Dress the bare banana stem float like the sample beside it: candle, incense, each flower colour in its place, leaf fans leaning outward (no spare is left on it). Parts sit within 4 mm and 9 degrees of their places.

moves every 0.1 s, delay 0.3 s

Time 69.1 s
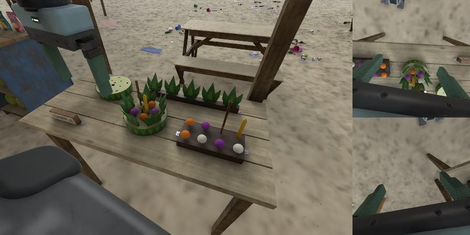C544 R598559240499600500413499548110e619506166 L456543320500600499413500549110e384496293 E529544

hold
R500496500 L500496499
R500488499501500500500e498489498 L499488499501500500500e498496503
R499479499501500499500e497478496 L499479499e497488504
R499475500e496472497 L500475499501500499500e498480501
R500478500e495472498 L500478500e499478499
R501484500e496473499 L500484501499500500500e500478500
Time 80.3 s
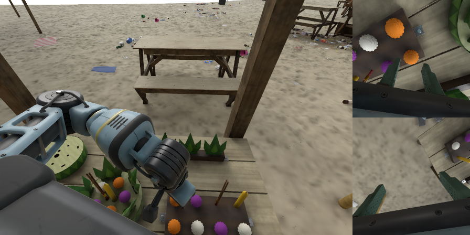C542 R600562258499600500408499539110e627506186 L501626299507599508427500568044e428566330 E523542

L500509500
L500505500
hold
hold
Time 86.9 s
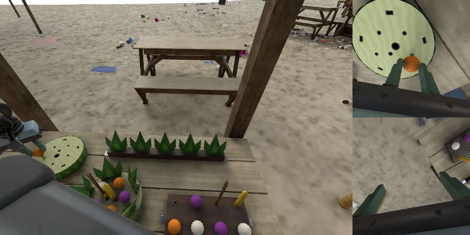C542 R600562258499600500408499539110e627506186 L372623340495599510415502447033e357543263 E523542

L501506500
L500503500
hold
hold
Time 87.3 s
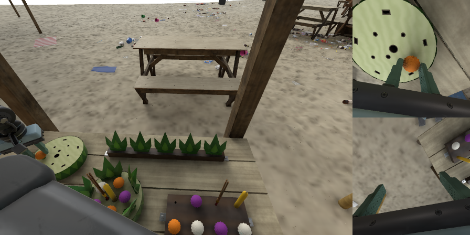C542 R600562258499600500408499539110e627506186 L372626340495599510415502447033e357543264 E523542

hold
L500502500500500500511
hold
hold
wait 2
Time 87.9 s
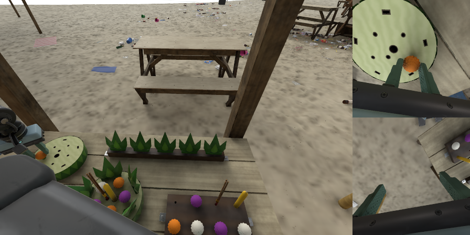C542 R600562258499600500408499539110e627506186 L372626340495599510415502447044e357543264 E523542

hold
L501492499
L502483498e499501493
L504471497e498501488
L509462497e499499491
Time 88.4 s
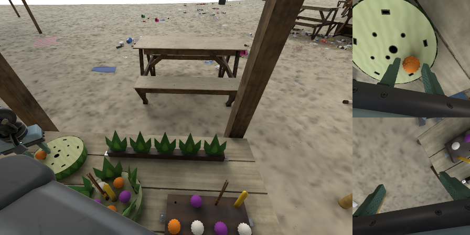C542 R600562258499600500408499539110e627506186 L372624340495599510415502447044e357543264 E523542

L521463500e500498499
L534470503e501501508
L544476507
L549483509
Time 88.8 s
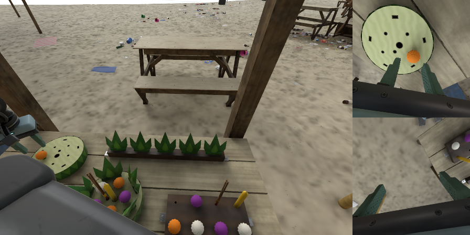C542 R600562258499600500408499539110e627506186 L377611339495599511415502447044e357543260 E523542

L551487510
L552491510
L553494510
L553495509
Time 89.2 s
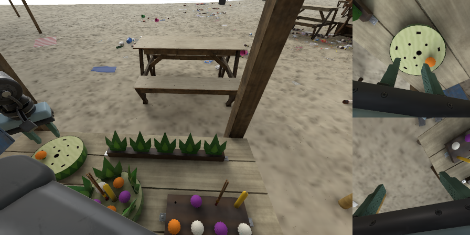C542 R600562258499600500408499539110e627506186 L400601342495599510415501447044e359544271 E523542

L553496508
L553496506500500500500
L553497501
L553496497e527502538
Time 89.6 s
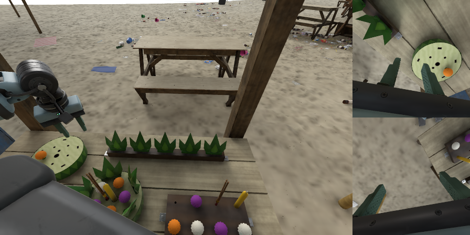C542 R600562258499600500408499539110e627506186 L423599346495599510415501447044e366546289 E523542

L553496491
L551495486500500500500
L549496480
L547497475
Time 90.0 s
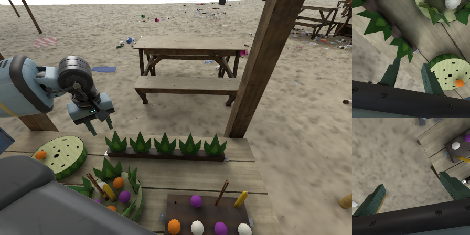C542 R600562258499600500408499539110e627506186 L444597344495599510415501447044e377548305 E523542

L544497469e532499525
L541496465e533497523
L537496462
L533497459499500500500
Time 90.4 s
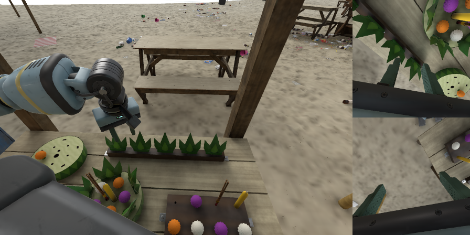C542 R600562258499600500408499539110e627506186 L467596331494599510415501447044e391549318 E523542

L531497457
L530499455
L529503455e548499516
L529507455e551493514
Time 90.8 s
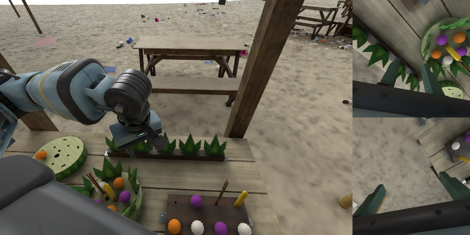C542 R600562258499600500408499539110e627506186 L479595315494599509415500447044e408548327 E523542

L528514456e554492510
L526521459e554503506
L522531465e548518502
L517539472e538527498
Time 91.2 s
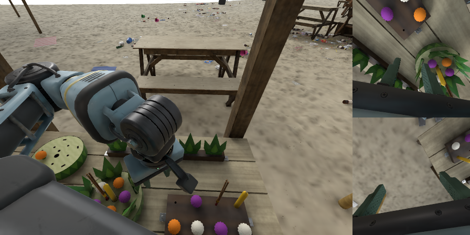C542 R600562258499600500408499539110e627506186 L493599293494599510415500447044e431546333 E523542

L511540482
L507538490
L503529496
L501517499
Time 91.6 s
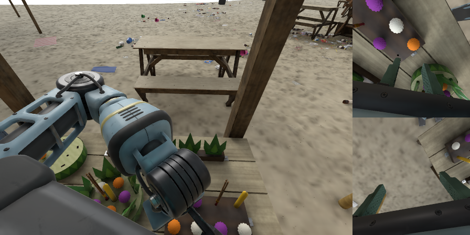C542 R600562258499600500408499539110e627506186 L499615282494599509415499447044e448556333 E523542

L500507500
hold
L500500500
hold
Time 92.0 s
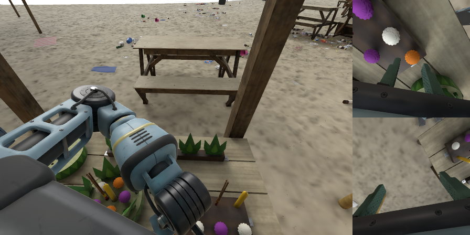C542 R600562258499600500408499539110e627506186 L500622282494599509415500447044e449562331 E523542

L500501500
L499505500
L498511500
L498519501
L498523501
L499519500
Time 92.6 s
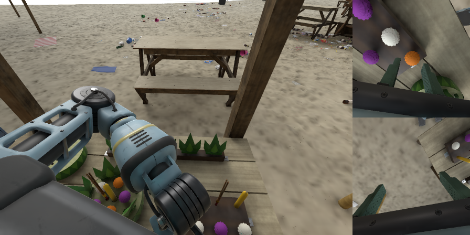C542 R600562258499600500408499539110e627506186 L500623282494599509415500447044e448564331 E523542

L500512500
L500505500
L500501500
L500500500500500500497
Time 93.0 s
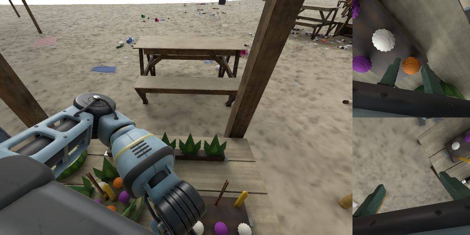C542 R600562258499600500408499539110e627506186 L499632282494599509415500447044e447568330 E523542

hold
L500500500500500500497
L500500500500500500497
hold
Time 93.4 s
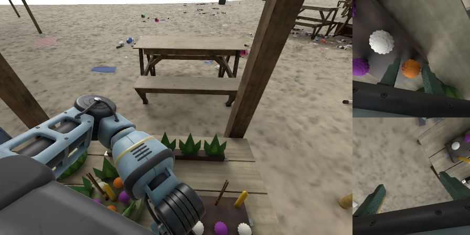C542 R600562258499600500408499539110e627506186 L499633282494599509415500447040e447568330 E523542

L500500500500500500497
hold
L500500500500500500497
hold
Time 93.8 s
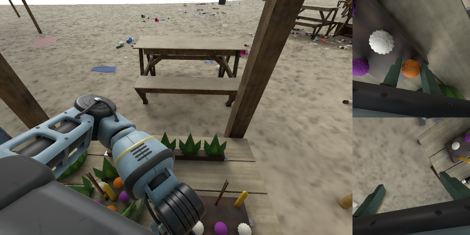C542 R600562258499600500408499539110e627506186 L499633282494599509415500447035e447568330 E523542

L500500500500500500497
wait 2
L500492500
L500483500
L499470502
L497461506
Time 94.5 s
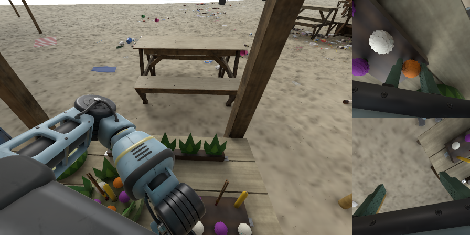C542 R600562258499600500408499539110e627506186 L499631282494599509415500447033e447568330 E523542

L493460517e482468507
L488464528
L484470537
L482476543
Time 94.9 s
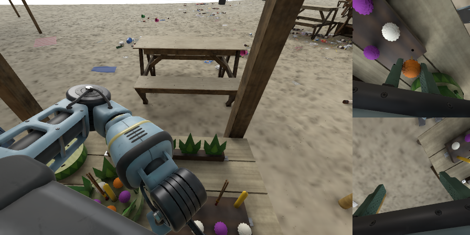C542 R600562258499600500408499539110e627506186 L497614287494599509415500447033e444558333 E523542

L481480545
L481483546
L480486547
L479488547500499500500
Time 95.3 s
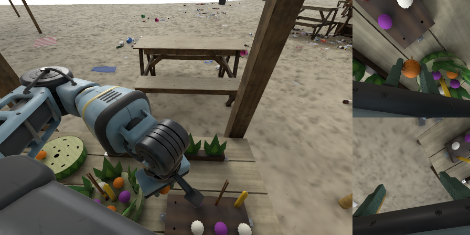C542 R600562258499600500408499539110e627506186 L490605303495599509415500447033e424548332 E523542

L477488547
L475488545
L470488541e471493486
L466487538e471493484
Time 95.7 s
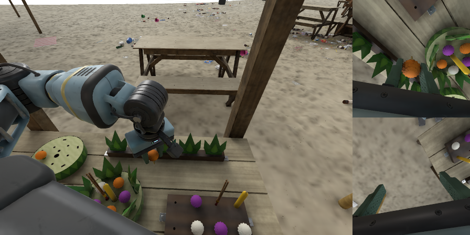C542 R600562258499600500408499539110e627506186 L481599324495600508415500447033e407546327 E523542

L462486533e470495482
L458486528
L454488521
L452486516500500500500
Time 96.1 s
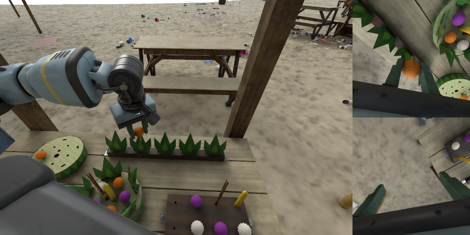C542 R600562258499600500408499539110e627506186 L467593341495599509415500447033e394543320 E523542

L450487509
L449488504
L449489498
L449490495
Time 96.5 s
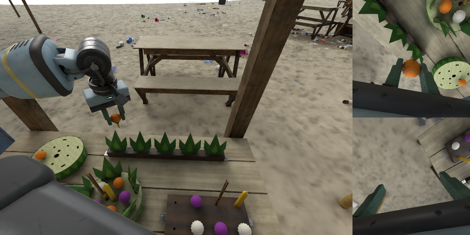C542 R600562258499600500408499539110e627506186 L443587349495600508415500447033e381543309 E523542

L448494493
L448499493
L449507492
L452516493
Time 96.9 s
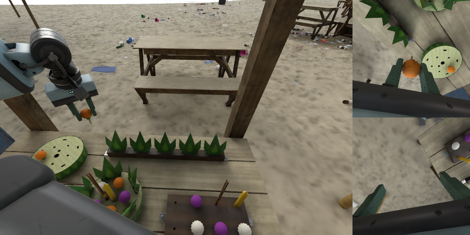C542 R600562258499600500408499539110e627506186 L420584347495599509415501447033e368544293 E523542

L458528494e486507468
L465537495
L474544497
L482547498
